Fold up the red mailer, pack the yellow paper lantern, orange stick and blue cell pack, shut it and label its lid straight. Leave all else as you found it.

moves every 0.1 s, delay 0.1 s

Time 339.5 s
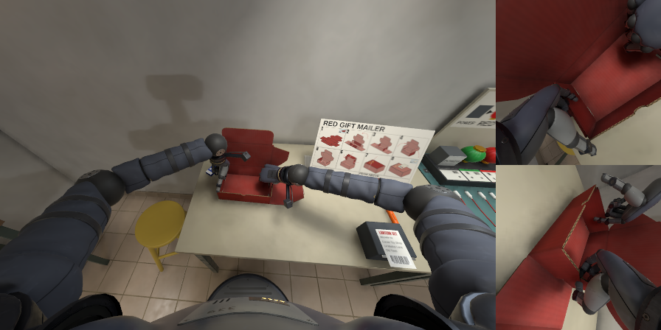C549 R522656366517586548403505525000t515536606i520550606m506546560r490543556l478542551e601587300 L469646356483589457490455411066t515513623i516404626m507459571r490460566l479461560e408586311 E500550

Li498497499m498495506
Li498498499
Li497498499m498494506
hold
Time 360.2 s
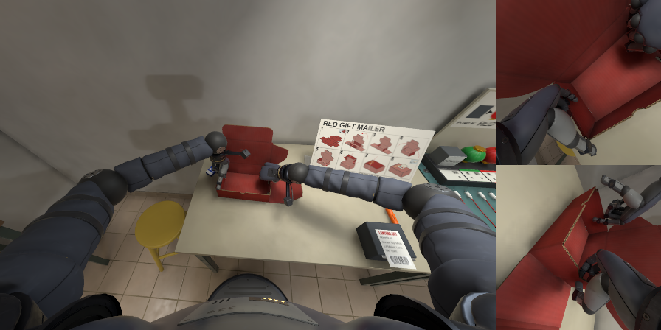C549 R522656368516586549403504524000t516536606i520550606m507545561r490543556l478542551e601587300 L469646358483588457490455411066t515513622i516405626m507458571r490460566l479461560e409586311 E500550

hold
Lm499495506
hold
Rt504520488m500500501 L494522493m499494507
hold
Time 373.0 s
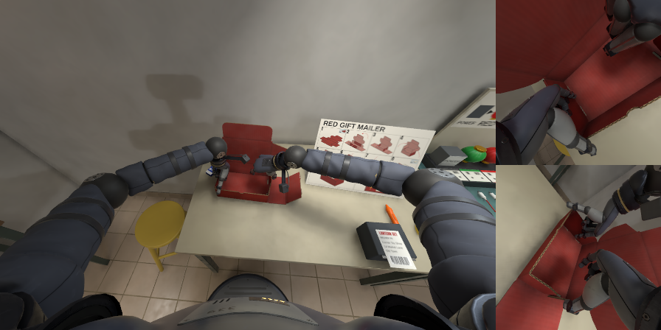C549 R513644362510596527403503526050t516503624i515592625m507544574r490541566l478539559e598579306 L469651356483587455489452413072t515513623i515394624m506457574r490460566l479461560e409589310 E500550

R482502498484502506500t499498500 Lr497498503
R484506499486502505500 Lm505500499
R489515500491501503500
R493523502496500501500e489509502
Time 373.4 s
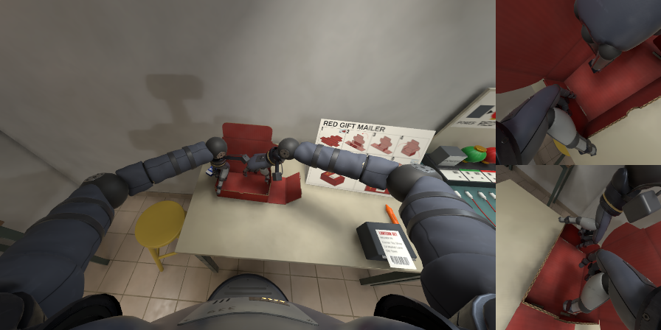C549 R505645360501600504404500528052t515501624i515592625m507544574r490541566l478539559e591581310 L469651356483587455489453413072t515513623i515394624m506457574r490459566l479461560e409589310 E500550

R495528503
R496530503
R497529502 Lm505501500
R497526502 Lr497499503
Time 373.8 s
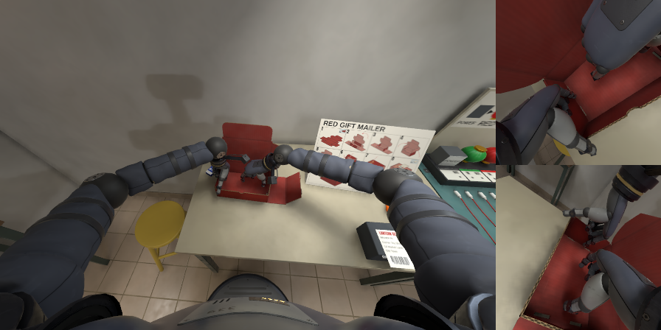C549 R503656361500600500404500528052t515501624i515592625m507544574r490541566l478539559e586586310 L469651356483587455489453413072t515513623i515394624m506456574r490459566l479461560e409588310 E500550

R498523502
R500519501t500501500
R502520500499500499500t499504500 Lm505500499
Rt499505501
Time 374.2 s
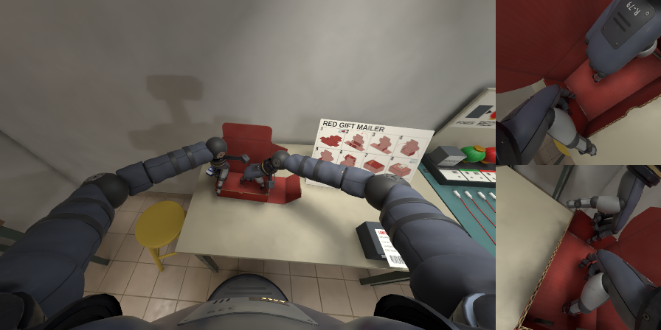C549 R501662362499600501404499528055t516497624i515590625m507544574r490541566l478539559e583590310 L469651356483587455489452413072t515513623i515394624m506456575r490459567l479461560e409589311 E500550

Rt499506501i500504501
Rt499507501i500505501
Rt499508501
Rt498509501i499506499
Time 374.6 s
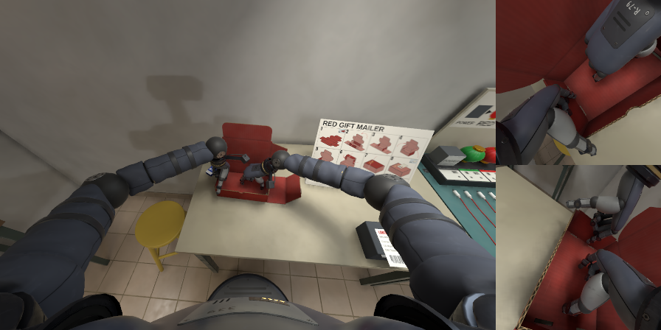C549 R501661362498600501404498528054t516497624i515589626m507544574r490541566l478539559e583590310 L469651357483587454489452413072t515513623i515394624m506456575r490459567l479461560e409589311 E500550

Rt499509501i500500499 Lr497499501
R502520500t499515501i500491500m500500497r500500498l501500498 Lm506501498
Rt500523501i501483500r500500497 Lr497500501
Rt500520501i501486501m500500497l501500497
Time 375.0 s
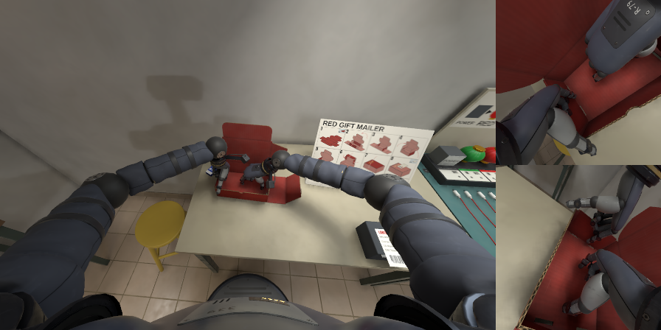C549 R501661362499600501404499528054t516497624i515590625m507544574r490541566l479539559e583590310 L469651357483587454489452413072t515513623i515394624m506456575r490459566l479461560e409589311 E500550

Rt500518501i501490501m500500497r500500497
Rt500512500i500494500m500500497r500500497l500500498 Lm506501499
Rt500507500i500497500m500500497l500500498
Rt499504500i499499500m500500497r500500497l500500498
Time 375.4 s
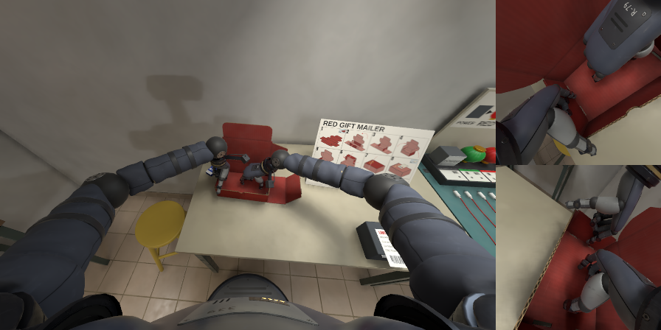C549 R501661362499600501404499528047t516503624i516587626m507544569r491540561l479539556e583590310 L469651356483587454489452413072t515513623i515394624m506456574r490460566l479461560e409589311 E500550

Rt499502501i499500500m500500497r499501498l500501498
Rt499501501i499501500m500500499r499501499l500501500 Lm506501498
Ri500502500m500500502r500501501 L497504502498499501500
Ri500503500m500500503r500500502l500500502 L499498504499500501500
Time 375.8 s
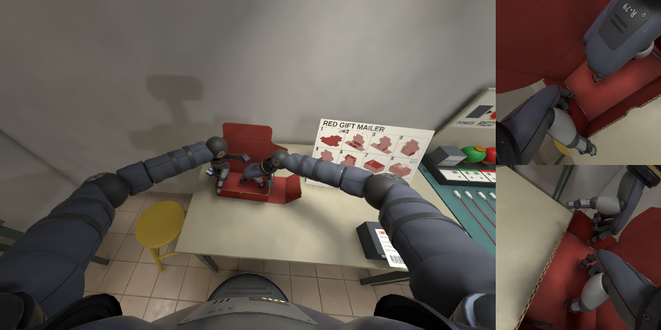C549 R501661362499600501404499528047t515503625i515587626m507544566r490541559l479540554e583589310 L469651356483587454489452413072t515513623i515394624m506456574r490460566l479461560e409589311 E500550

Rt499500500m500500503r500500503l500499502 L500492507500502505500
Rt499500500m500500503l500499502 L500487510499505509500
Rr500500502l501499502 L498482512499503505500r497500500
Ri500504500m500500502 L497482510500497497500
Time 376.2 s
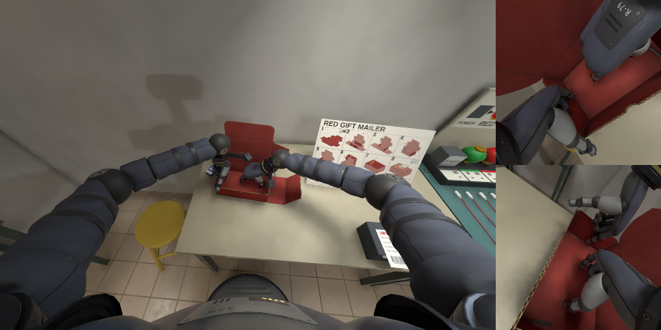C549 R501660362497600502404497528047t517504625i514588625m507544570r490541562l478540556e583589309 L469648357475584452487448415073t515513623i515394624m506455576r490459568l479461560e412587312 E500550

Rr500500502 L495484508502494492500m506503496
Rm500500501l500500501 L493487508502493491500r497501499
L495490507502495495500
Rt500496500m500500501 Lm506503495r497501499
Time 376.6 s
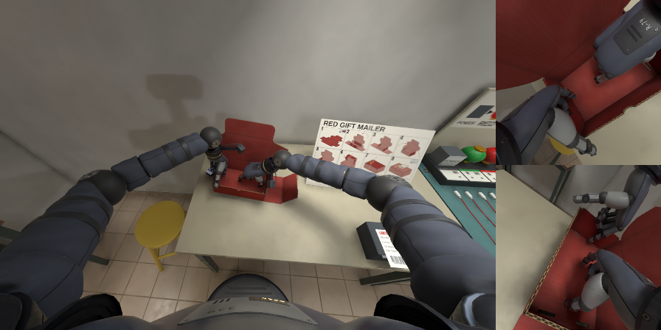C549 R501660363495600503404494528051t515506625i513599623m507544572r490541564l479539558e585590309 L468645358489585448486447416073t515513623i515394624m506456576r490459567l479461560e409586311 E500550

Lr497501499
Lm506503494
L499494506504498500500r497501499
hold
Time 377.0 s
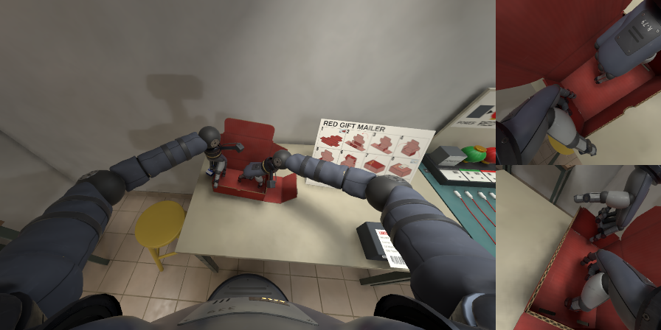C549 R500660362495600503404494528050t515507625i513600623m507544573r490541565l479539558e584590309 L468645358489585448486447416072t515513623i515394624m507456575r490460566l479461560e408586311 E500550

L499493506m505503495
Lr497500499
hold
Lm505503495
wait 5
Lm504504495r497501500
hold
hold
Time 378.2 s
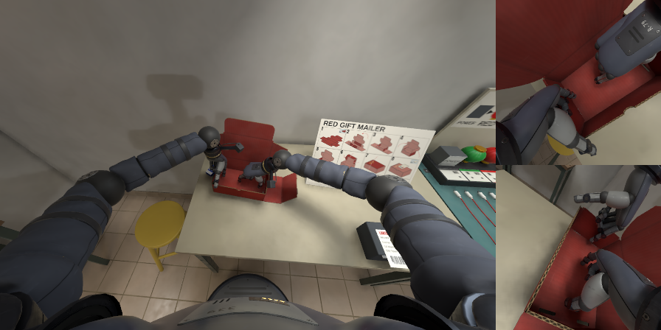C549 R500660362495600503404494528050t515507625i514600623m507544573r490541564l479539558e584590309 L468645358490585448486447416072t515513623i515394624m506457575r490460566l479461560e408586310 E500550

Lm504503494
hold
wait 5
L499494506504499505500m504503495
L499495506505499509500
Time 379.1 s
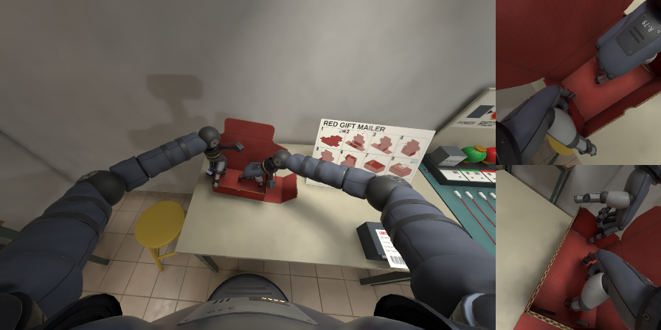C549 R500660362495600503404494528050t515507625i514600623m507544573r490541565l479539558e584590309 L468645358489585448487447416072t515513623i515394624m506456574r490460566l479461560e408586310 E500550

R506527496497500492500 L500495506506498511500
R506528496496500489500 L499495505506498511500
R506530496496500487500 L500494506505499507500r497501499
R505531496496501486500t500498500m500500502r500499501l500500502 Lm505503496
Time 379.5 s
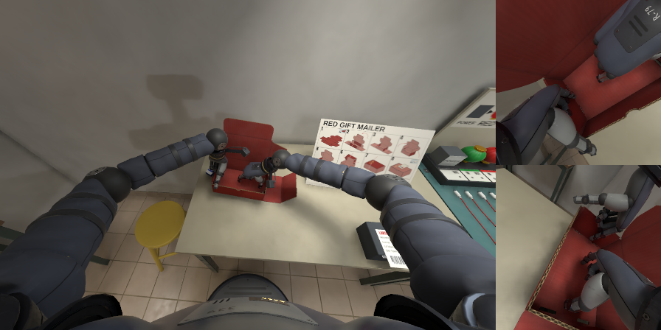C549 R500660363497600503404496527055t515503625i514602623m507544573r490541565l479539558e583590309 L466646358478584451494448415072t515513623i515394624m506456574r490459567l479461560e411586312 E500550

Ri501488503 Lr497501498
R506531496495500488500i501486504
Ri502484504r500500501
Ri502483504 Lr497502498
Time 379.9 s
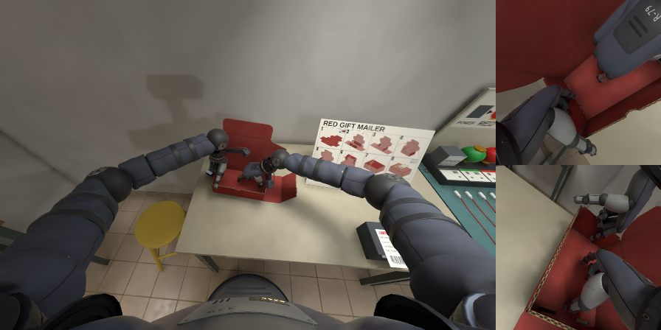C549 R500660363498600503404497527056t515502625i514601623m507544575r490540566l478539560e583589310 L466646358478584450495448415072t515513623i515394624m506456574r490459567l479461560e412586313 E500550

Ri502481503
Ri502480503
Ri502479503 Lr497502497
Ri502478502 Lm506504496
Ri502477502
Ri502476502
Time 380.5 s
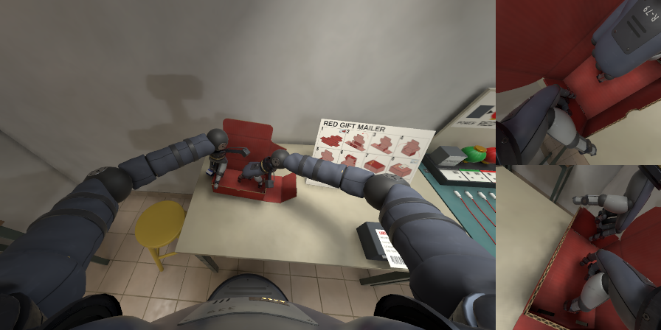C549 R500660363497600503404496528055t515502625i514598624m507544575r490540566l478539560e583590310 L466646358478584450494448415072t515513623i515394624m506457575r490459567l479461560e412586313 E500550

Ri502476502 L502492506510500501500
Ri503476502 L502494506517500500500m506503495
Ri503475501 L502495505520500500500
Ri503474501 L502494505520499500500m506502496r498502497e484498493
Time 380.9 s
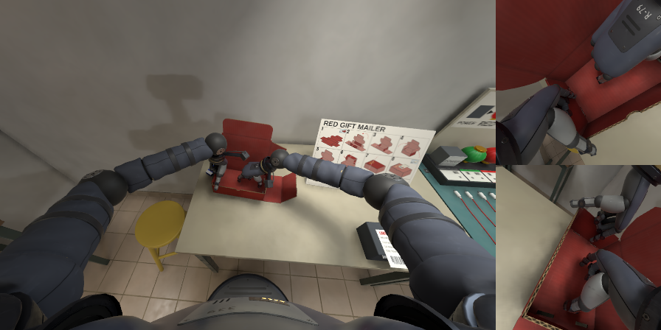C549 R499660363497600503404496528054t515502625i515597625m507544575r490540566l478539560e583589310 L466648359480589460493458410072t515513623i515394624m506458574r490460566l479461560e409587311 E500550

Ri502473501 L503492506516499500500
Lm504500498
R502501502500500501500t501500500i501492501 L499510498495500500500m497498502r500500501
Ri501494501 L498513499m496498503r501499501
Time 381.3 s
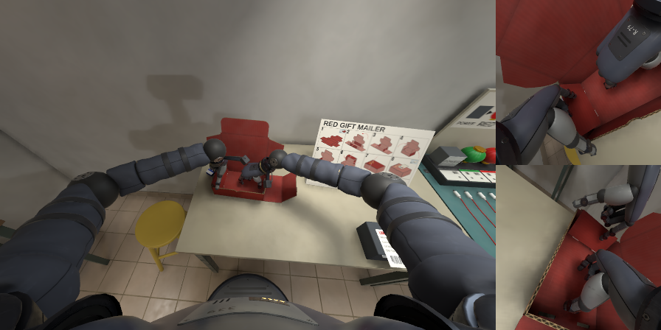C549 R500661363499600502404499528047t514502625i515582626m507544575r490540566l478539560e582589311 L467646361481595473493472404071t515513623i516394624m511459570r488461564l478461559e405586310 E500550

Ri500507500
Ri499514499 Lm498499502r501499501
Ri499515499 Li499500500m499499501
Rt499500500i499512499
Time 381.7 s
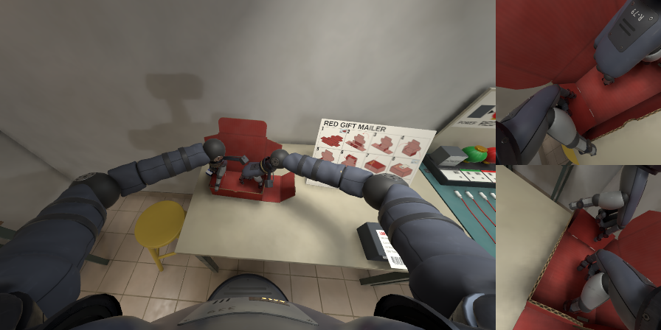C550 R500661362499600502404498528049t515501625i516586626m507544575r490540566l478539560e583590309 L467648359482593469493467406072t515513623i516394624m506457574r490460565l478461560e405587308 E500550

Ri499505499
Ri500501500 Li499500500
Ri500499500
R500501500t500500499
Rt500499499
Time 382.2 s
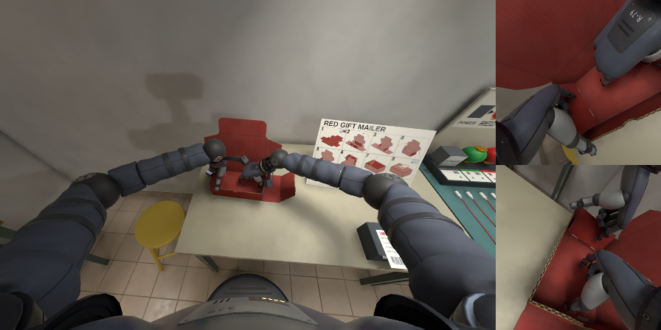C550 R500661362499600502404499528052t515502625i515593626m507544575r490540566l478539560e582589309 L467648359482593469493467406072t515513623i515394624m506457574r490460566l478461560e405587308 E500550

hold
hold
L500500500
hold
hold
Rt500499501
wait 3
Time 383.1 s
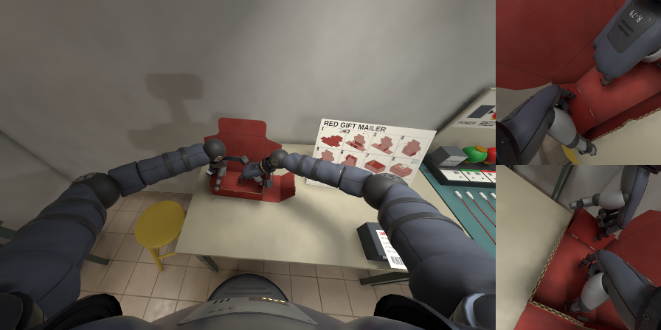C550 R500661362499600502404499528052t515502625i515592625m507544575r490540566l478539560e582589309 L467648359482593469493467406072t515513623i515394624m506457574r490460566l478461560e405587308 E500550

hold
hold
Rt501499500
hold
hold
Rt501499499
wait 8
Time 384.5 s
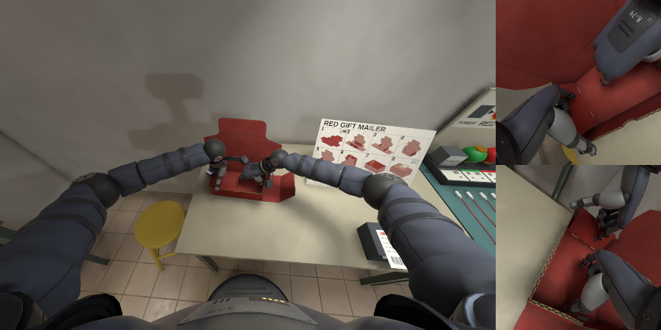C550 R500661362499600502404499528052t515501624i515592625m507544575r490540566l478539560e582590309 L467648359482593469493467406072t515513623i515394624m506457574r490460566l478461560e405587308 E500550

Rt500499501
Li500499500
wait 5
Rt500499499
hold
hold
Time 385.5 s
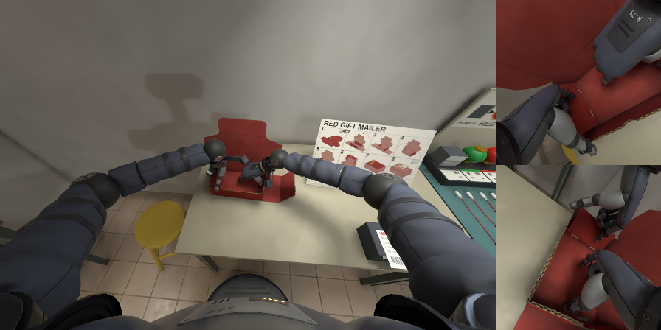C550 R500661362499600502404499528052t515501625i515592625m507544575r490540566l478539560e582589309 L467648359482593469493467406072t515513623i515395624m506457574r490460566l478461560e405587308 E500550

Li500498499
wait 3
Rt499499500 Li499496498
hold
Li499495498
hold
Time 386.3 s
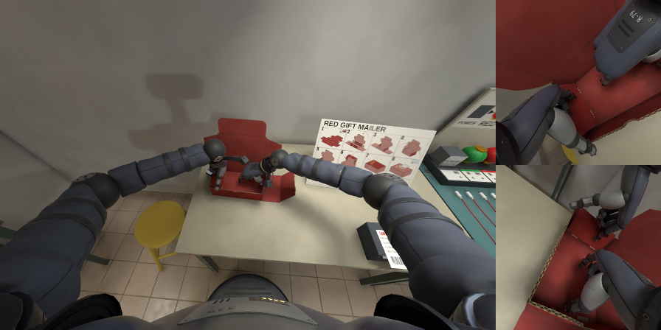C550 R500661362499600502404499528052t515501624i515592625m507544575r490540566l478539560e582590309 L467648359482593469493467406071t515513623i515396624m506457574r490460566l478461560e405587308 E500550

R500499501501500502500 Li499495498
R497492505502500507500 Li499495498
R494487508503500511500t500500501 L500499501499501501500
R495494506502500508500 L499496502496502501500
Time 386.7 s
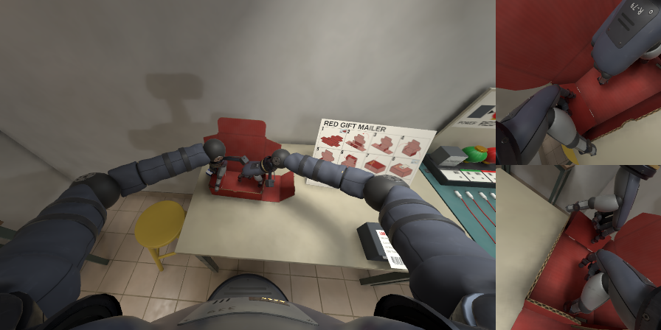C550 R499659364492600504404492528053t514500624i515592625m507544575r490540566l478539560e583590308 L467648359481593468493467406073t515513623i515392623m506457574r490460566l478461560e405587308 E500550

R498504502t501501500 L498492503492503501500i500499500
R499506500 L497491504490504501500i500501500
L497491505491504501500i500502501
L495492503492500496500i500502501
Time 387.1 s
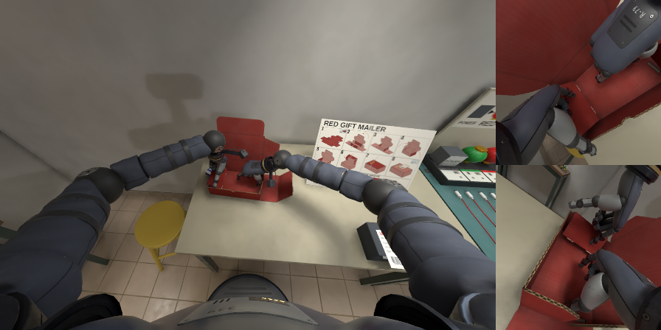C550 R498659365488599505405487527052t515501624i515592625m507544575r490540566l478539560e583593307 L466645360478588459489456411073t515513623i515391622m506457574r490460566l478461560e408585310 E500550

L491494501494496491500i500502501
R499499500 L489497500496494490500i500503501
L490500500498494491500
L493501501499496495500
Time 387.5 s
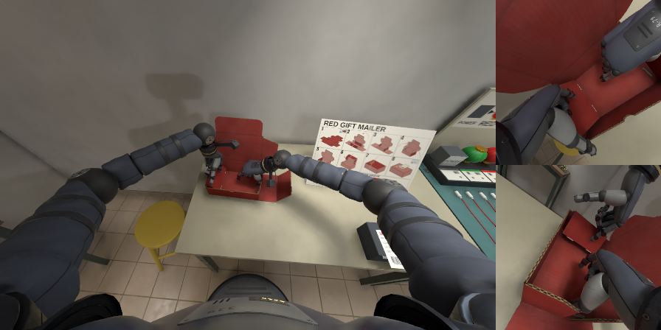C550 R498659365488599505405487527052t515501624i515592625m507544575r490540566l478539560e583593307 L463642360491587451488450414072t515512623i516394623m506457574r490460566l478461560e405584309 E500550

L496501501i499501500
hold
hold
hold
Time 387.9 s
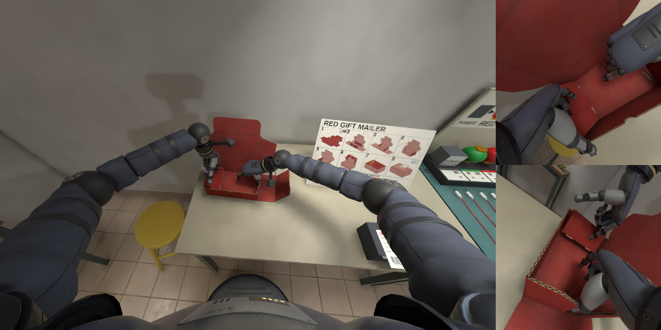C550 R497659365488599505405487527052t515501624i515592625m507544575r490540566l478539560e583593307 L461643361495587450488450414072t515512623i515395624m506457574r490460566l478461560e403585308 E500550

hold
hold
R500500499 Li500499500
R500499498
R500498498
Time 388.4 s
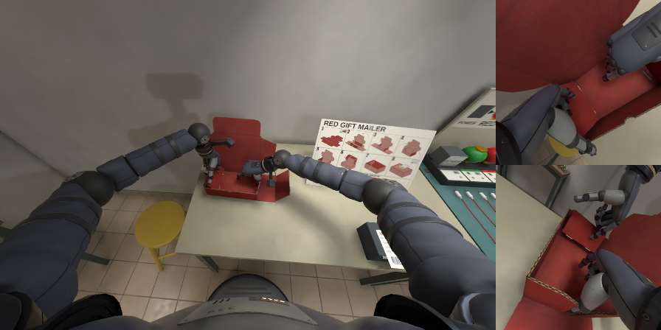C550 R497659365488599505405487527052t515501624i515592625m507544575r490540566l478539560e583593307 L461643361494587450488450414072t515512623i515395624m506457574r490460566l478461560e403585308 E500550

hold
hold
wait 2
Li499499499
hold
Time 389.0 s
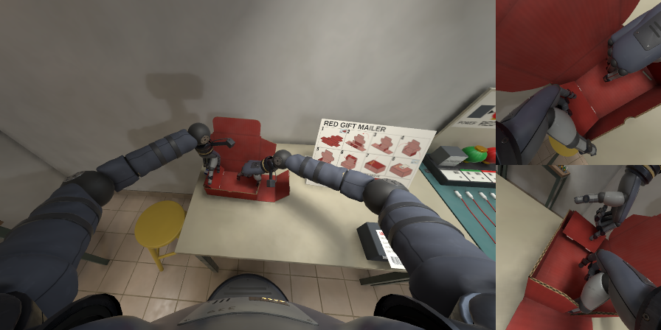C550 R498659364488599505405487527052t515501624i515592625m507544575r490540566l478539560e583592307 L461643361494587450488450414072t515512623i515395624m506457574r490460566l478461560e403585308 E500550

Li499499499
hold
Li500496498
Li500495498
hold
Li500494498
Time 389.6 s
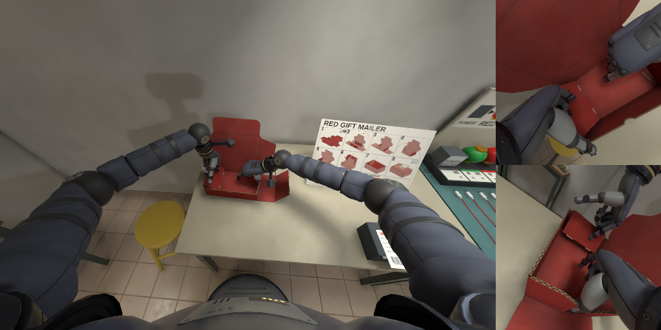C550 R498659364488599505405487527052t515501624i515592625m507544575r490540566l478539560e583592307 L461643361494587450488450414071t515512623i515397625m506457574r490460566l478461560e403585308 E500550

hold
Li500494497
hold
hold
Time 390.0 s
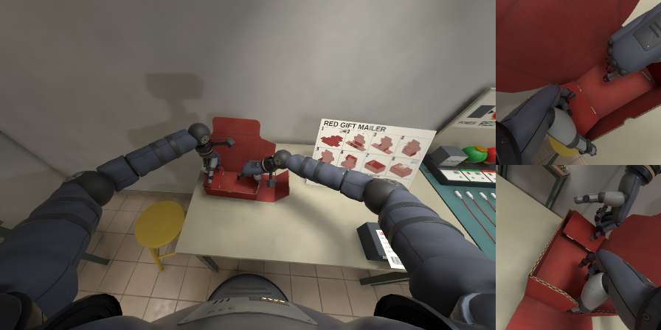C550 R498659364488599505405487527052t515501624i515592625m507544575r490540566l478539560e583592307 L461643361494587450488450414073t515513623i515393623m506457574r490460566l478461560e403585308 E500550

hold
Li500497499
hold
hold
hold
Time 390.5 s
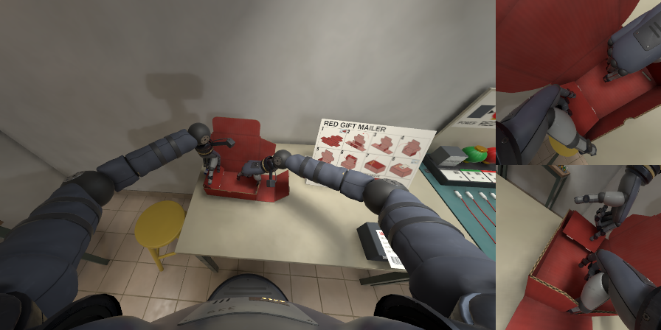C550 R498659364488599505405487527052t515501624i515592625m507544575r490540566l478539560e583592307 L461643361494587450488450414073t515513623i516392623m506457574r490460566l478461560e403585308 E500550

Li499500500
hold
Li499501500
Li499502500
hold
Li500501501
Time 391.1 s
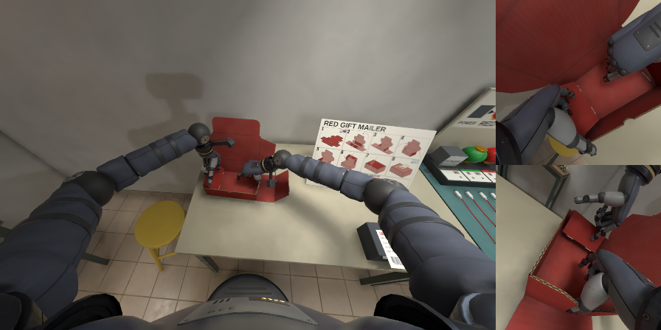C550 R498659364488599505405487527052t515501624i515592625m507544575r490540566l478539560e583592307 L461643361494587450488450414073t515513623i515393623m506457574r490460566l478461560e403585308 E500550

Li500501501
hold
Li500501500
Li500501500
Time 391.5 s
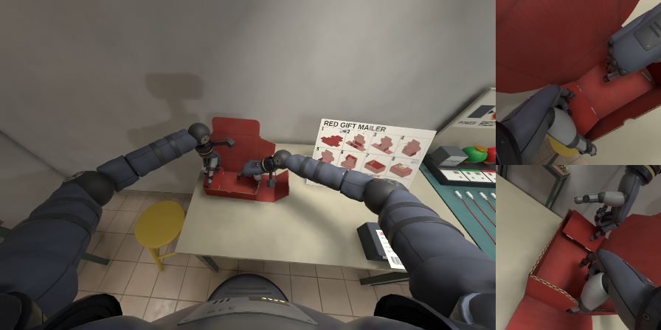C550 R498659364488599505405487527052t515501624i515592625m507544575r490540566l478539560e583592307 L461643361494587450488450414072t515513623i515394624m506457574r490460566l478461560e403585308 E500550

hold
hold
Li500501500
Li500503501
Li500504501
